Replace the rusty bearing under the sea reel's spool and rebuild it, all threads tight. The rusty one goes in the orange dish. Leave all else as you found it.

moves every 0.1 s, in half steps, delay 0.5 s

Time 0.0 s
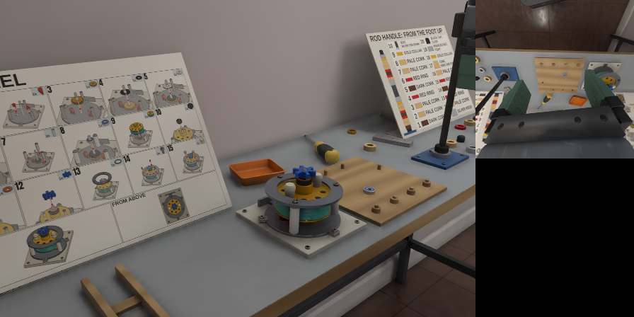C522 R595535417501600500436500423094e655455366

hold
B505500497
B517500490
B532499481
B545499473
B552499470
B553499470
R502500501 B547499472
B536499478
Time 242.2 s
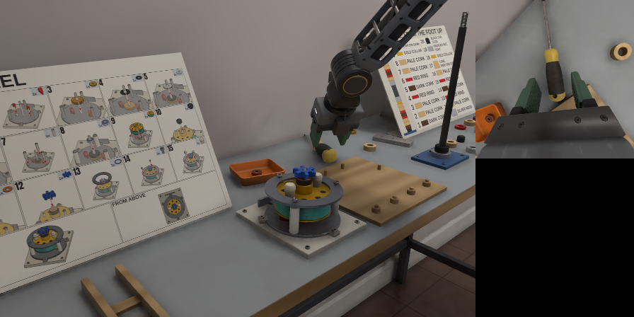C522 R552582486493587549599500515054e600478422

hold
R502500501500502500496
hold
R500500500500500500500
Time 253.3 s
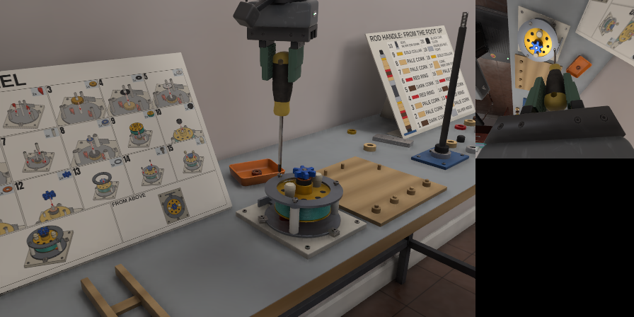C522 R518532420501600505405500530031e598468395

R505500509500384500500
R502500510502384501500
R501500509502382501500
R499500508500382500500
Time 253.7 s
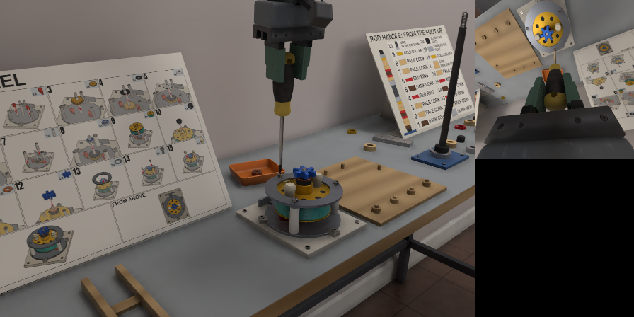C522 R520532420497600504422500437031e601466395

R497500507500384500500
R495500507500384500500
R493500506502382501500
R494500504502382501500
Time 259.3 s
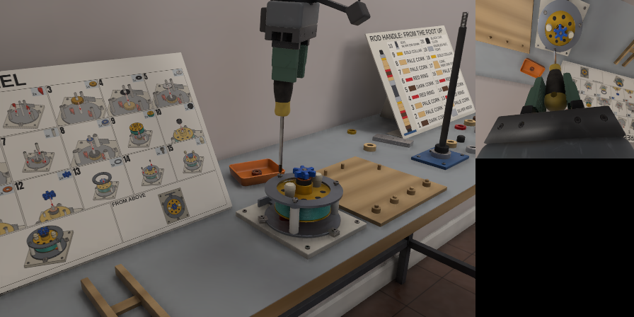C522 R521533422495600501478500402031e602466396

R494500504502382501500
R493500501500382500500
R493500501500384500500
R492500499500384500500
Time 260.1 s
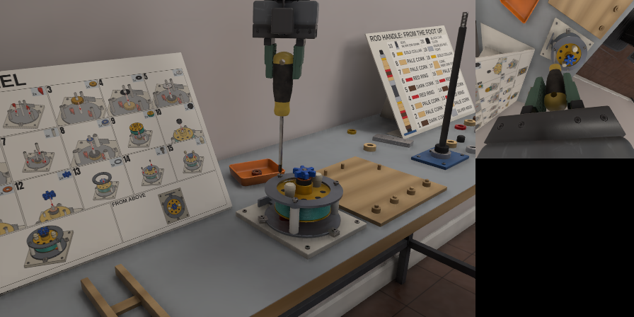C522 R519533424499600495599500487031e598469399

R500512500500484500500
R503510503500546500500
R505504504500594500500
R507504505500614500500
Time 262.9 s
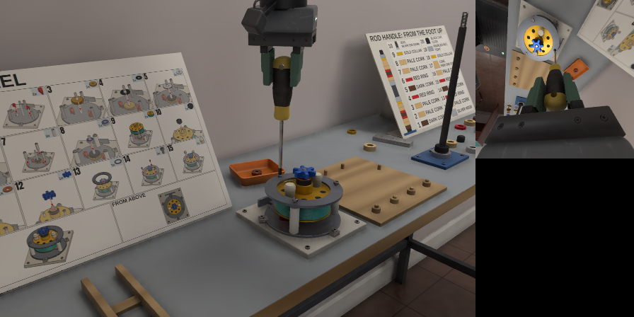C522 R518534420503600505409500541031e597469395

hold
R500496500498494499500
R500490500498480499500
R503488499500442500500
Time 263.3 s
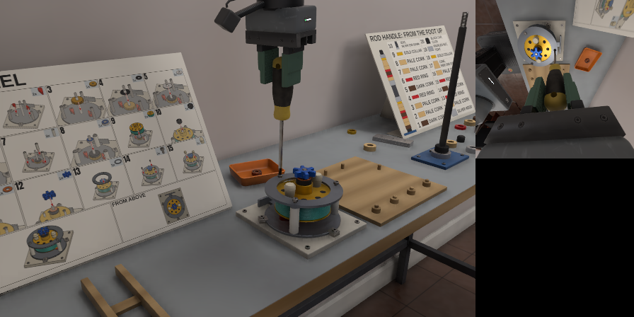C522 R517534420504600504425500566031e596470396

R507492499499404502500
R510496498500386500500
R509498499500384500500
R508500501500382500500
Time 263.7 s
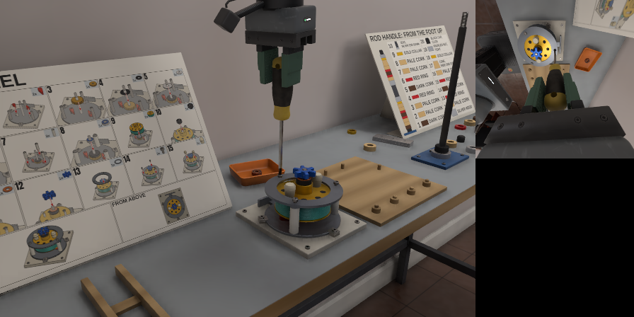C522 R517534420504600504424500566031e596470396

R508500506500382500500
R507500505502384501500
R504498506502384501500
R505500509500384500500
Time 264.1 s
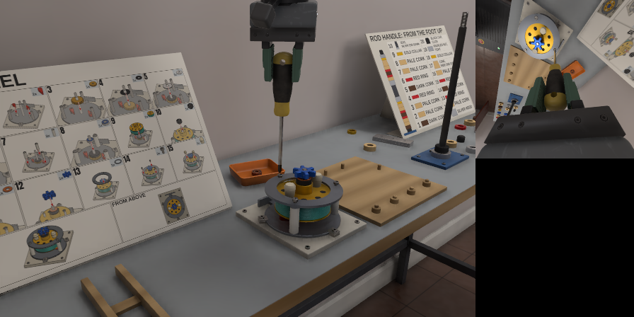C522 R519533420500600505400501498031e599467395

R502500510500382500500
R501500509500382500500
R499500508502384501500
R497500507502384501500
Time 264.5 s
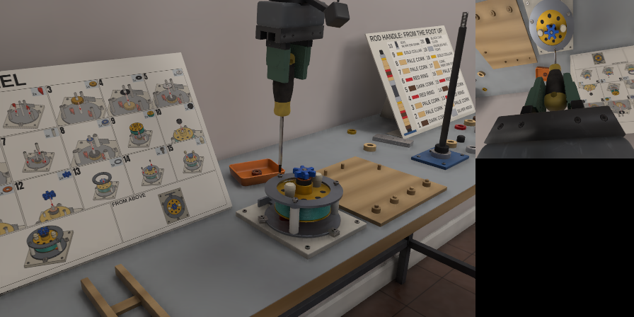C522 R520533421496600504430500429031e601466395

R495500507500382500500
R493500506500382500500
R494500504502384501500
R493500501502384501500
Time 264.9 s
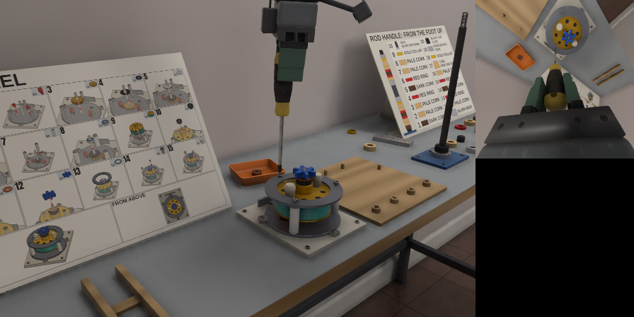C522 R521533422495600499511500401031e602466396

R491500501500382500500
R492500499500382500500
R493498497502384501500
R493498495502384501500
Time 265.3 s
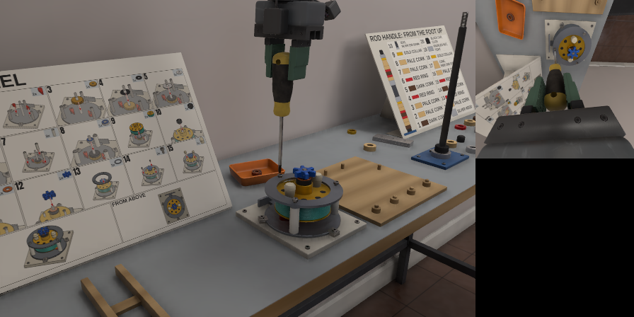C522 R520533424497600495584500446031e600468398

R493502495500390500500
R497506497498432499500
R501510498500484500500
R503510503500546500500
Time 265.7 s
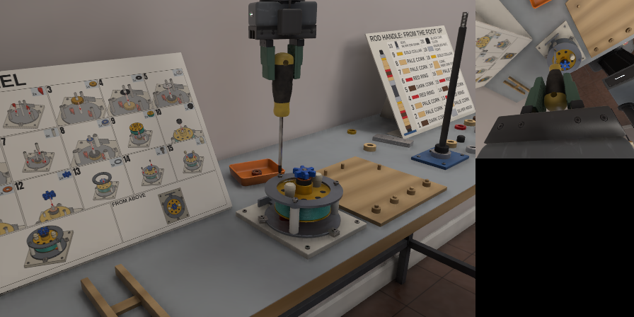C522 R518533424502600495591500541031e596471399

R504504506499594502500
R506504507497614501500
R507504503500618500500
R508504501500620500500
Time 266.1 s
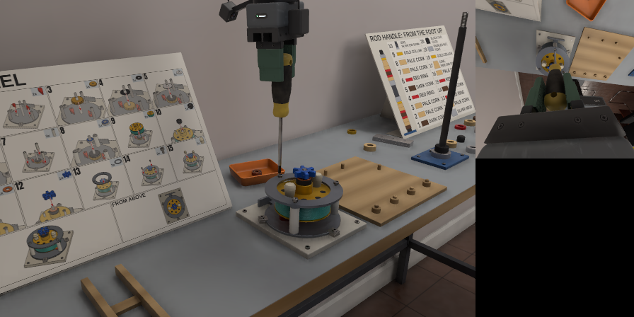C522 R517534423505600497550500586031e594472399

R509504499500620500500
R507504499498618499500
R506502496498618499500
R507502494498618499500
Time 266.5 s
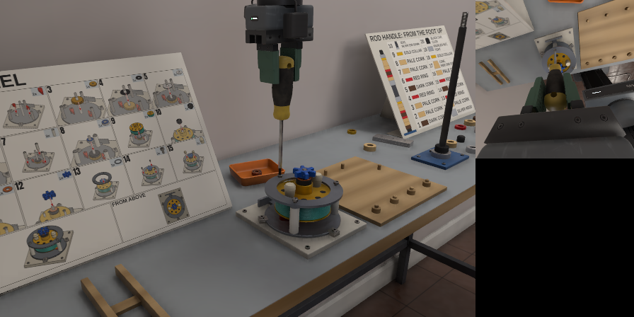C522 R518534424501600495594501535031e596470399

R505502493500618500500
R503502493500618500500
R501502492498618499500
R499502491498620499500
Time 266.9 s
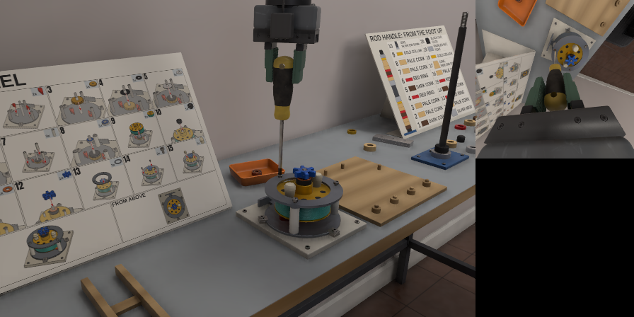C522 R519534424497600496591501459031e599468398

R497502492498620499500
R497504492499618502500
R494504493499618502500
R493502495497618501500
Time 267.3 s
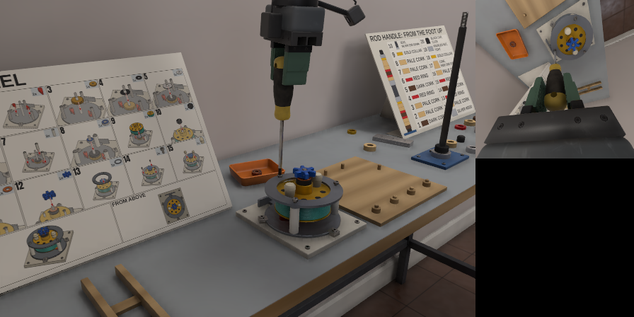C522 R521534422495600500525501403031e602466397

R491502496497618501500
R492504499500618500500
R491504501500618500500
R492504503499618502500
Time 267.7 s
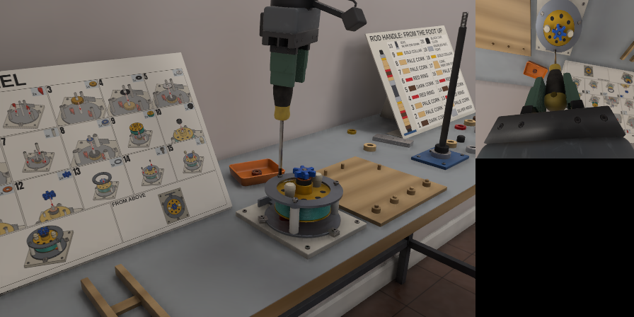C522 R520534421496600504440501420031e601466395

R492504503500610500500
R495504502500570500500
hold
R500504500499504502500
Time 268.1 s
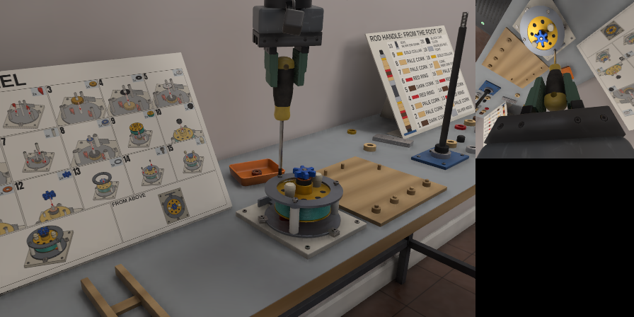C522 R518534420501600505400501508031e597469395

hold
R500502500500498500500
R500496500500492500500
R500490500500480500500
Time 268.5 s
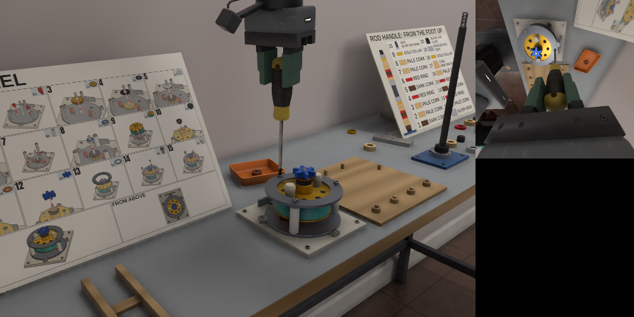C522 R517534420504600504425501566031e595470396

R503488499500444500500
R507492499500404500500
R510496498500386500500
R509500499500384500500
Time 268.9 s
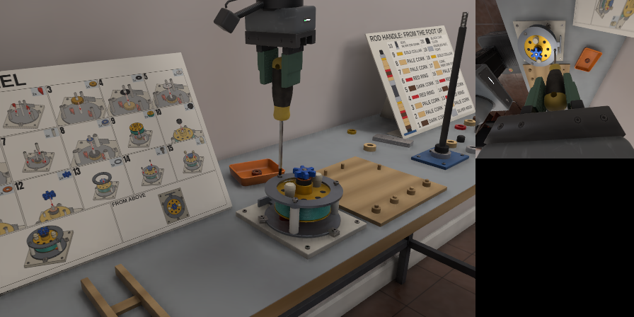C522 R517534420504600504425500566031e596470396

R508500501500384500500
R507500505500382500500
R507498505500382500500
R506498507500384500500
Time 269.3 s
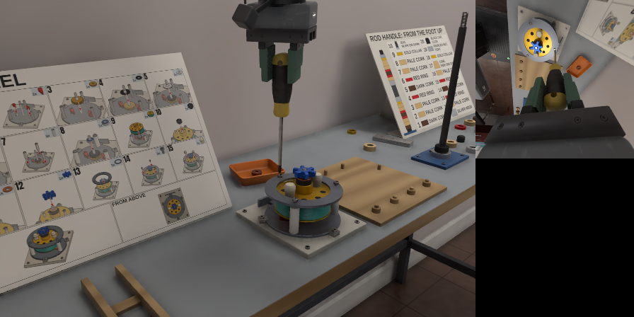C522 R518533420502600505402500520031e598468395

R505500509503384499500
R502500510502384501500
R501500507500382500500
R499500508500382500500
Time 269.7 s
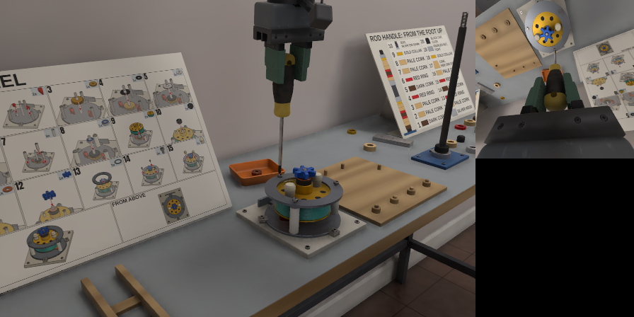C522 R520533420497600504423500437031e601466395

R496500509502384501500
R495500507500384500500
R494500504500382500500
R494500504502382501500
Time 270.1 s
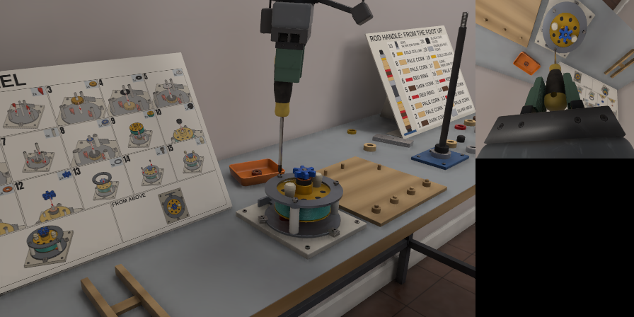C522 R521533422495600501488501401031e602466396

R492500503502382501500
R491498501500382500500
R492500499500384500500
R493500497500384500500
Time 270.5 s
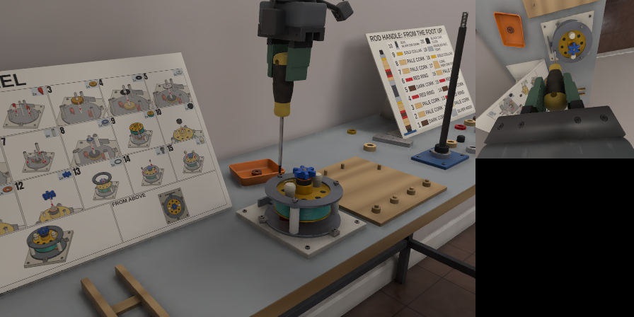C522 R520533423496600497569500428031e600467398

R493500495500382500500
R493502495500390500500
R497506497499432502500
R500510500499484502500
